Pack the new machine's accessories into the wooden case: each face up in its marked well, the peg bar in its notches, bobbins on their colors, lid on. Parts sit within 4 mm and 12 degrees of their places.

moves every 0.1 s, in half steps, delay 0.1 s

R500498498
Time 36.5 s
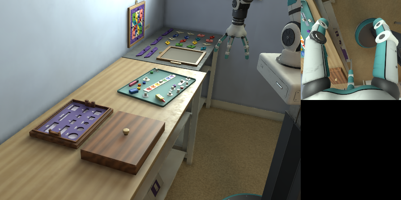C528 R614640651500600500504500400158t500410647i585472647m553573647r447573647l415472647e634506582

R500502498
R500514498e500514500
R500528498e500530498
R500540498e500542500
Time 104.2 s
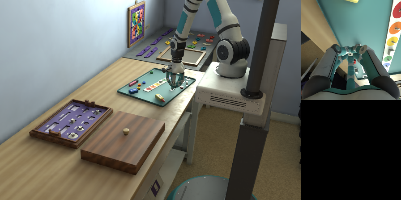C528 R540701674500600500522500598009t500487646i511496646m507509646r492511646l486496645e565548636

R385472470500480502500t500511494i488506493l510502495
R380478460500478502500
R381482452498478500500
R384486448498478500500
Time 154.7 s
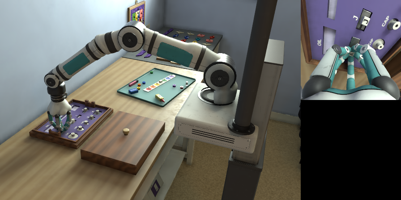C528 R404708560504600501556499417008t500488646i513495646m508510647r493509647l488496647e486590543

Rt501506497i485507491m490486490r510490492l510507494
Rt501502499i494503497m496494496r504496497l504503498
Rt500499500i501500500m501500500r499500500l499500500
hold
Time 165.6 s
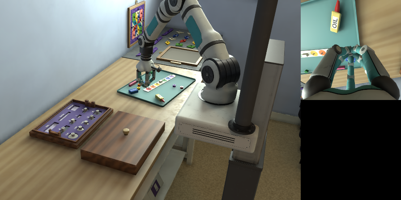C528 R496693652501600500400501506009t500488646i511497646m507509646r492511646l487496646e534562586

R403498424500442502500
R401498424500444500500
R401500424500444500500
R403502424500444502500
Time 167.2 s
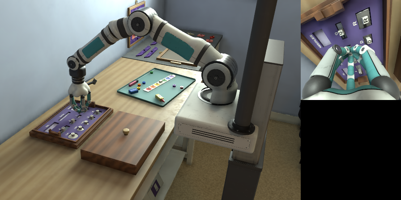C528 R418702593500600500492500400009t500488646i511497646m507509646r492511646l487496646e495581559

R498506498500498500500
hold
hold
hold
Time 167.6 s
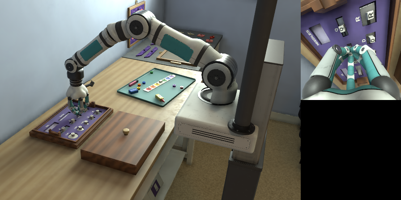C528 R417704591501600500495500400009t500488646i511497646m507509646r492511646l487496646e494583558

hold
R504498503
R505498505
hold
Rt499513493i486500493m491491493l518506489
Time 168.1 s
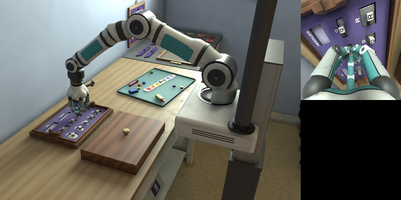C528 R417704592500600500495500400009t500488646i511497646m507509646r492511646l487496646e494583559

hold
hold
hold
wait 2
R502504500500500502500
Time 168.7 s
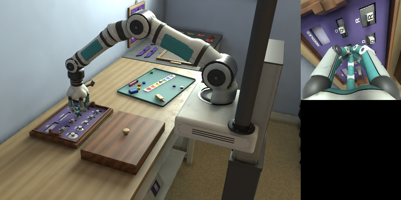C528 R417704592500600500495500400009t500488647i511496646m507509646r492511646l487496646e494583559

R502508500497500504500
R504512501497500504500
R504512501
R502510500
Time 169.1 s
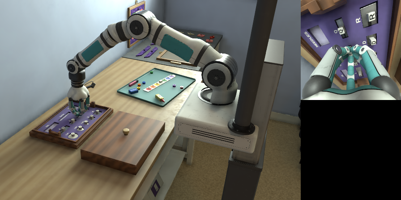C528 R417706592499600499495499400009t500488647i511496646m507509646r492511646l487496646e494583559

R502508500
hold
hold
hold
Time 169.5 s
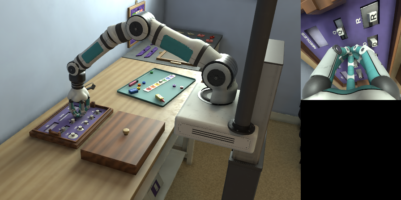C528 R417708592499600499495499400009t500488647i511496646m507509646r492511646l487496646e493585559

Rt499510494i490500494m494494495r506488492l514504491
Rt500503498i496500498m498498498r502496497l505501497
Rt500499500i501500500m500501500r500501500l499500500
hold
Rt500499500m500501500r499500500
Ri501499500m500501500r499500500l500500499
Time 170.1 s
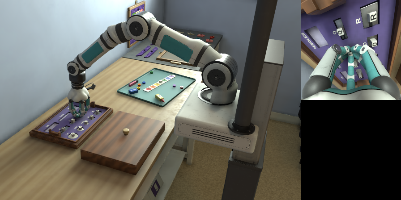C528 R417708592498600499495499400012t500486647i512497646m508511646r491513647l485495647e493585559

Rt500497500i503498500m502502500r498502500l498499500
Rt500494500i506497500m503504500r497504500l495498500
Rt500496500i505498500
Rr499501500l498499500
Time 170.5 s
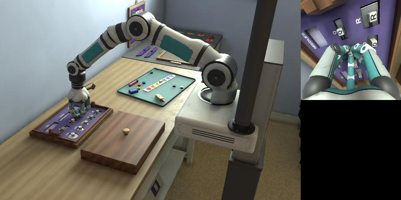C528 R417708592498600499495499400018t500483647i515495646m509513646r489514647l483495647e493585559

hold
Rr501499500
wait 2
R502488500
R502476502
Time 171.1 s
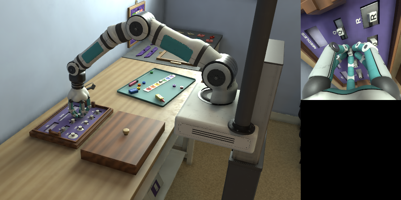C528 R417708592498600499495499400022t500481647i518494646m511515646r489515647l481494647e493585559

R509456509
R520438519
R540426544500500498500
R556428566
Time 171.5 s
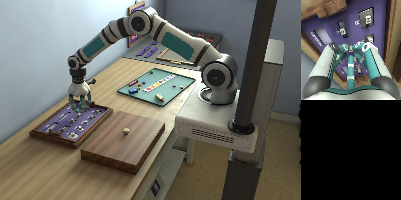C528 R419699594498600499495499400022t500481647i518494646m511515646r489515647l481494647e496578559

R552448564502500498500
R540470548
R521488523500500498500
R507494507
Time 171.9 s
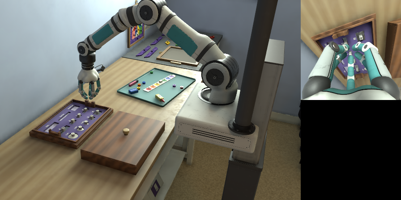C528 R429688606499600500495500400022t500481647i518494646m511515646r489515647l481494647e504570564

hold
hold
hold
hold
Rt500490503i514496505m506508503r494508503l487496505
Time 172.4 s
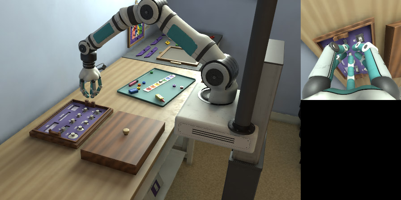C528 R430688607500600500495500400022t500481647i518494646m511515646r489515647l481494647e504570564

Rt500467507i544486507m520527507r481527507l457486507
Rt500445504i576476494m531543504r467545504l425476493
Rt500449498i572477483m534547497r467546497l427477482
Rt500462492i547485480m524534493r476533492
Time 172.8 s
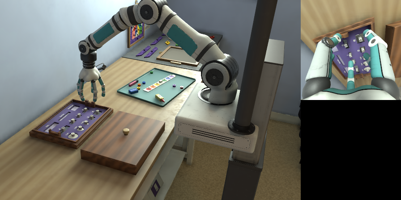C528 R430688607500600500495500400104t500437654i575476652m534547653r465548654l427476651e504570564

Rt500479494i521493486m513518494r487517494l480493488
Rt500490497i512496491l488496491
Rt500497499i508497493r498503499l491497493
R504498501500502500500t500504500i506498495m500499500r501499500
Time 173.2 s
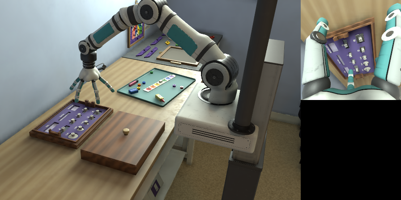C528 R430688607500600500495500400158t500409647i609465632m552572647r447572647l391465633e504570564

R510492503500508500500t500507500m497496500r503496500
R515486506500518500500t500509500i502499498m495493500r505493500
R527488512500532500500t500510499m494492499r506492499
R538492517500546500500t500509499m494492499r506492499
